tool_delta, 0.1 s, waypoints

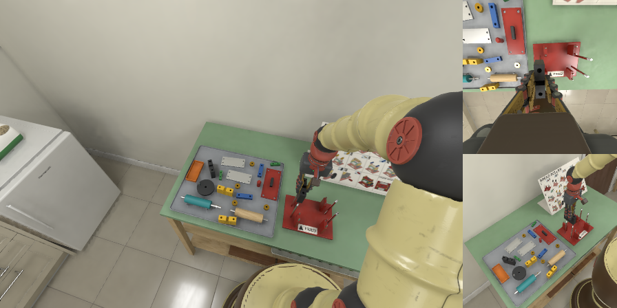R 280 728 407, 0 100 0, 97 0 -25, 21. Base. Camera 972, 0 79 62, 100 0 0

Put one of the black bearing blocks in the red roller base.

R500500501500500500479 B500499501
